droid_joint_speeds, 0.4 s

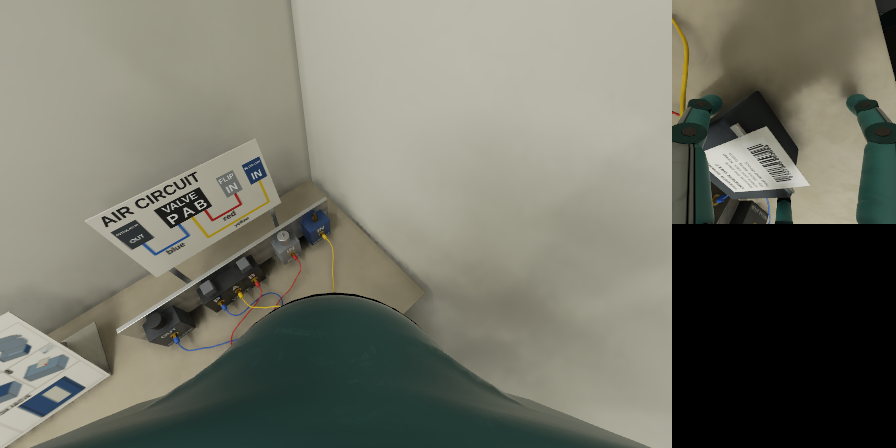R joints -95 -31 116 -47 -99 -58, 182 119 844, 21 15 -97, -90 41 -13, 148, tips 0 -85 151, 74 43 151, -76 44 150. Torso joints 792. Base. Camera 99 -1 1673, 53 0 -85, -1 -100 0

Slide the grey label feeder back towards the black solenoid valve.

[0.00, 0.00, 0.00, 0.00, 0.00, 0.00, 0.12, 0.000, -0.012, -0.003, -0.031, -0.018, -0.001, 0.031, -0.017, 0.000, 0.000, 0.000, 0.000, 0.000]
